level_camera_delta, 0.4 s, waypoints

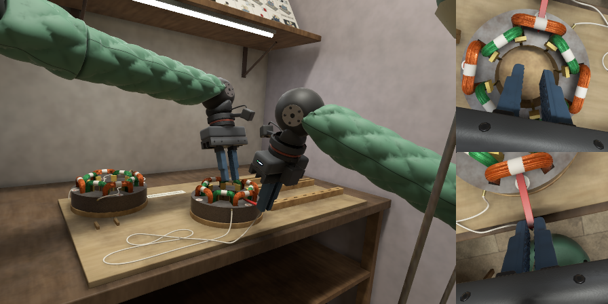R 89 197 571, -20 94 27, 81 0 59, 7. L 14 164 672, 21 94 -28, -81 0 -59, 20. Base. Camera 1115, 1 15 99, 100 -6 0

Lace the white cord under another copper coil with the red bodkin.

R478500530500500500493 L506515492500500500500 B500500500
